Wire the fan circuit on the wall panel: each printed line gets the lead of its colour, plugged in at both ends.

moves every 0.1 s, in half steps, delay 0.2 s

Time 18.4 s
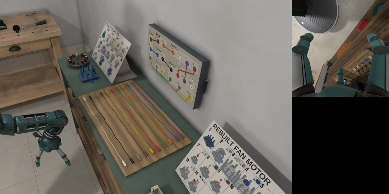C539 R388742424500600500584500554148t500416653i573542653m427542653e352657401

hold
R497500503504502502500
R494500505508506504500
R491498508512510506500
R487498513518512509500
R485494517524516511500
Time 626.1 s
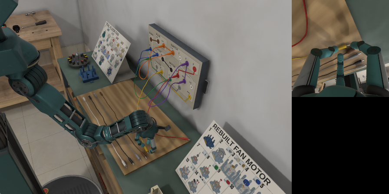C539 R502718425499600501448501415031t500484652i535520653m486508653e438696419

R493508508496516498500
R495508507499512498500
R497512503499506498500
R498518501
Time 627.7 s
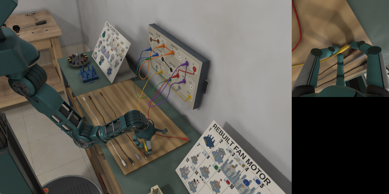C539 R500723427501600498437499422031t500484652i534520652m487508652e433700422

Ri502501501m497502501
Rm496502502
hold
Rt500499501i502501499
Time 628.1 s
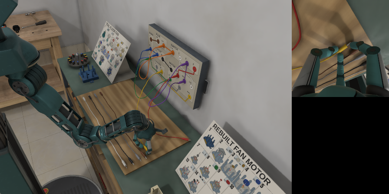C539 R500723427501600498437499422030t500484652i534519653m487508652e433700422

Rt500507501m507496501
Rt500508500i501500500m508495500
Rt500513499
Rt500510498
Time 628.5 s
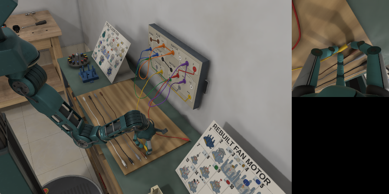C539 R500723427501600498437499422031t500485653i535520652m487508653e433700422

Rt500511497
Rt500510495i499499500
Rt500509493i498499499
Rt500508492i497498499
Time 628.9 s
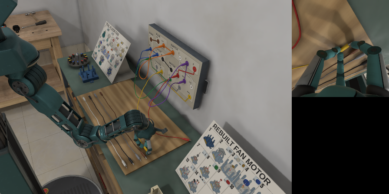C539 R500723427501600498437500422025t500492654i536521653m489506654e433700422

Rt500506492
Rt500505492
Rt500503496
hold
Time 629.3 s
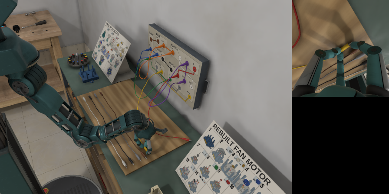C539 R500723427501600498437499422021t500494650i535520652m491505654e433700422

Rt500502505i502501501
Rt500507503
Rt500509501
Rt500502503m504497499
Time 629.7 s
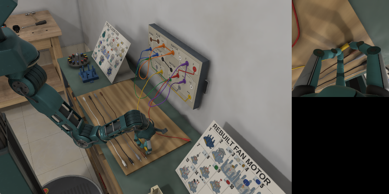C539 R500723427501600498437499422019t500494648i533519652m492505653e433700422

Rt500495505m505497499
Rt500488505
Rt500484503
Rt500489499
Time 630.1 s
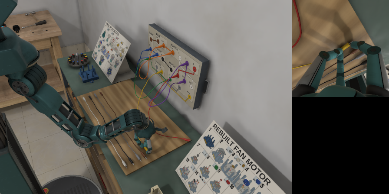C539 R500722428502600498437500422020t500498653i535520653m490506655e433700422

Rt500489499m504498498
Rt500494497m503498499
Rt500503498
Rt500510499
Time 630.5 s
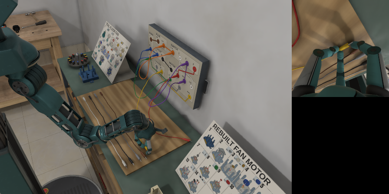C539 R499723427501600499437500422025t500485653i535520653m495503653e433700422

hold
Rt500508501
Rt500510500
Rt500511498
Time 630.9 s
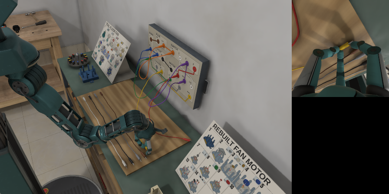C539 R499723427501600498437499422021t500488653i535520653m496502653e433700422

Rt500511496m504498499
R499506496t500509493m505497499
R499504496t500505493
R500504497t500500494i499499499
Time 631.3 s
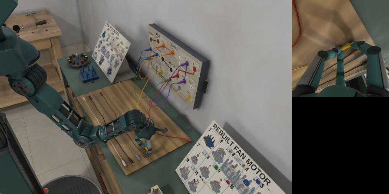C539 R500723428502600499437500422019t500493654i535520653m495503654e433700422

Rt500500497
Rt500500501
Rt500500502
hold
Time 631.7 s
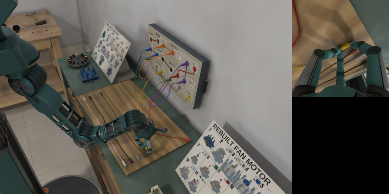C539 R500723427501600499437500422019t500492650i535520652m496502655e433700422

Ri500500501
Rt500494500m492505500
hold
Rm492505501
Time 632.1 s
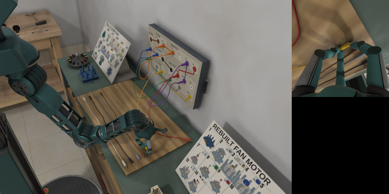C539 R500723427501600498437500422020t500490652i535520652m496502655e433700422

Rm492505500
Rm492505499
Rm492505499
Rm492505499
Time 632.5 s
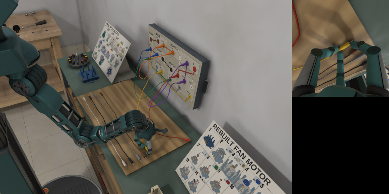C539 R500723427501600498437499422028t500485652i535520653m491505653e433700422

Rm498501500
Rm502499500
Rm504498501
hold
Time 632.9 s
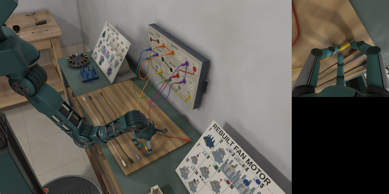C539 R500723427501600498437499422034t500485652i535520653m482510652e433700422

hold
Rm502499500
Rm503498499
hold
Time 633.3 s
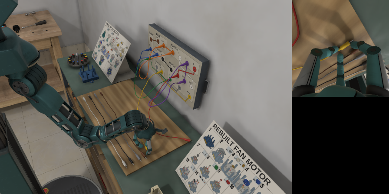C539 R500723427501600498437499422032t500484652i535520653m485508653e433700422

R500496500
R500486500m499500500
R500480500
R500480500
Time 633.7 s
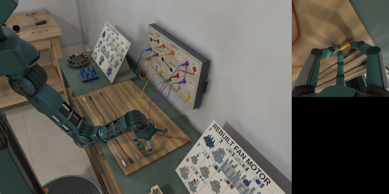C539 R500723427501600498437499422030t500484652i535520653m488507652e433700422

R500486500m499501500
hold
hold
R500502500500498500500
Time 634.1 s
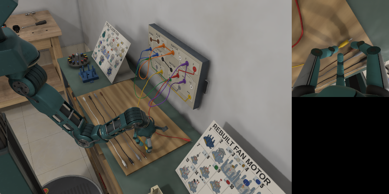C539 R500719427501600498437499422031t500484652i535520653m487508652e434699422

R509502498498484501500
R515502496498470501500
R513500494500476500500
hold
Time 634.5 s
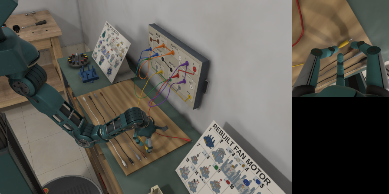C539 R500719427501600498440499420031t500484652i535520653m486508652e435699421

R500500500
hold
hold
hold
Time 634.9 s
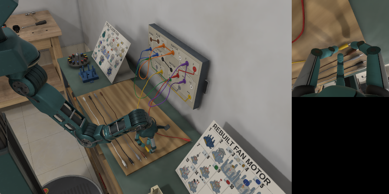C539 R502719426501600498449499414031t500484652i535520653m486508652e437697420

R500504500
R498506501
R497512503
R498518501
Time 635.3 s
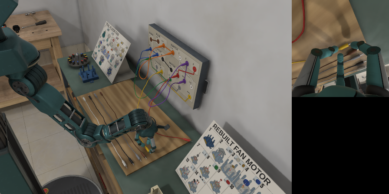C539 R502720426501600498449499414031t500484652i535520653m486508652e437697420

R498518501
R500514500i501500499
hold
hold
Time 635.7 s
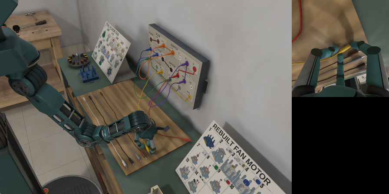C539 R502722427501600498449499414031t500484652i535520653m486508652e436698421

Ri502501501
Ri502501502
Ri501500502
Rt500499501i499499502
